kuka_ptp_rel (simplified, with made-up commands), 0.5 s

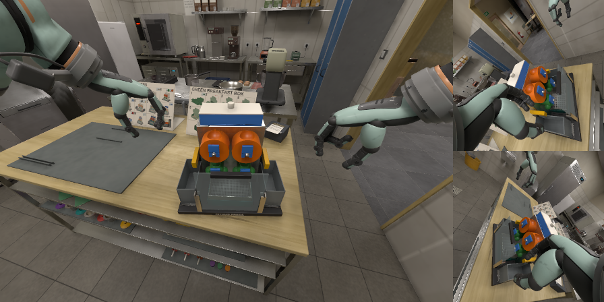R joints 77 77 -16 128 141 -110 65, 365 -180 369, 0 0 -100, 71 70 0, 19, tips 13 17 104, 13 62 105, 5 37 62. L joints 84 72 -25 114 137 -111 58, 426 179 387, 0 0 -100, -71 71 0, 34, tips 13 -16 105, 20 -62 105, 5 -63 105. Torso joints 232. Base. Camera 157 3 547, 78 3 -63, 3 -100 0

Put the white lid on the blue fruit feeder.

END
